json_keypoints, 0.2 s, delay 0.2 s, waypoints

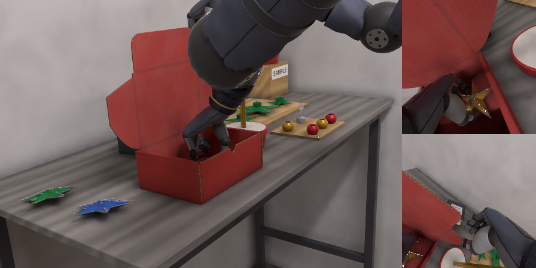R 686 -169 1046, 0 0 -100, 100 10 0, 18, tips 15 30 125, 21 64 126, 4 63 126, -12 64 122, -28 66 109. L 599 -68 821, -10 -3 -99, -95 -30 10, 26, tips 15 -19 124, 15 -76 125, 6 -45 65, -10 -42 58, -22 -41 52. Base. Camera -12 593 1148, 66 -69 -28, -73 -68 -6
{"right": {"points": [685.9, -169.3, 1165.8, 667.0, -171.3, 1045.8, 705.0, -167.5, 1045.8], "thumb": [15.1, 30.3, 124.6], "index": [21.0, 63.7, 125.5], "middle": [4.1, 63.1, 125.5], "ring": [-12.4, 63.6, 121.8], "little": [-27.8, 66.3, 109.3]}, "left": {"points": [611.1, -64.0, 940.1, 577.3, -74.5, 823.1, 621.0, -60.9, 818.4], "thumb": [15.5, -19.5, 124.2], "index": [15.3, -76.0, 125.1], "middle": [6.1, -44.9, 64.6], "ring": [-10.0, -41.6, 58.0], "little": [-21.7, -41.1, 52.2]}, "base": [0.0, 0.0, 0.000]}

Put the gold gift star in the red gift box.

{"right": {"points": [685.3, -169.1, 1166.5, 666.6, -171.0, 1046.4, 704.4, -167.3, 1046.5], "thumb": [15.0, 29.9, 124.5], "index": [21.0, 62.8, 125.8], "middle": [4.0, 63.6, 125.6], "ring": [-12.5, 63.6, 121.8], "little": [-27.8, 65.9, 109.1]}, "left": {"points": [611.0, -63.9, 940.4, 575.6, -74.9, 823.5, 623.0, -60.2, 818.4], "thumb": [15.4, -16.3, 124.2], "index": [15.0, -79.5, 125.1], "ring": [-10.0, -41.7, 57.9], "little": [-20.9, -39.7, 53.4]}, "base": [-0.2, 0.0, 0.000]}
